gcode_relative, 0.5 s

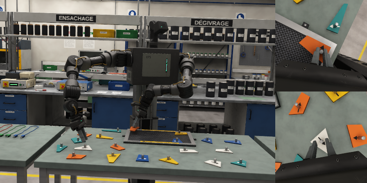R 480 -548 59, 16 37 -91, 91 -41 0, 28. L 198 -166 56, -3 -40 -92, -100 8 0, 12. Base. Camera 2172 -731 581, -95 28 -14, 28 96 4

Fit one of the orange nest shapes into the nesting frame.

T1 G91 G1 X-0.2 Y0.0 Z-2.8
T2 G91 G1 X0.9 Y0.0 Z-5.1 A0.0 B0.0 C0.0 S0.0
